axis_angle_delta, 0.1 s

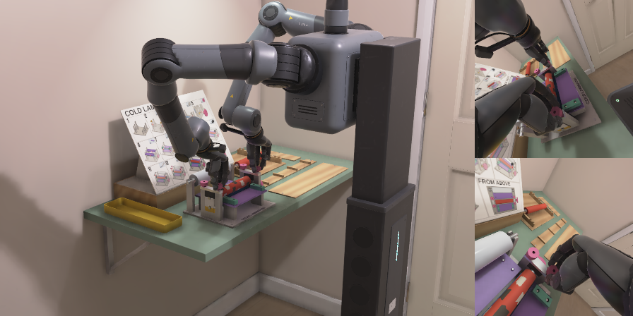R 389 -121 124, 0 0 -100, 16 -99 0, 16, tips 16 30 123, 25 61 124, 6 63 123, -14 42 57. L 389 89 125, -1 0 -100, -17 99 0, 16, tips 17 -30 123, 25 -64 125, 6 -62 124, -14 -43 56. Base. Camera -738 1519 799, 56 -77 -31, -81 -59 0

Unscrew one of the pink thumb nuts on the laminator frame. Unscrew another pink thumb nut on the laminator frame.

right position: -0.3 -0.1 0.0; rotation: 0.00 0.00 1.00 28.0; gripper: 0.1; thumb: 0.3 2.8 -1.1; index: -0.1 -1.3 -0.5; middle: 0.0 -1.2 -0.6; ring: 0.0 0.0 -0.1
left position: -0.1 -0.2 0.0; rotation: 0.00 0.00 1.00 27.5; gripper: 0.1; thumb: 0.4 -2.3 -0.8; index: -0.1 1.4 -0.4; middle: 0.0 0.8 -0.3; ring: 0.0 0.0 0.0
base: 0.0 0.0 0.0
